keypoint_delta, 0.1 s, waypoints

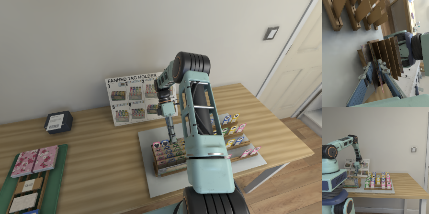R 61 675 449, 20 69 -70, 18 -73 -67, 20. Base. Head -15 45. Camera 783, 0 71 71, 100 0 0

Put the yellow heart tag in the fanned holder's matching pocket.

R504481518500500500500500500 B500500500 E504500
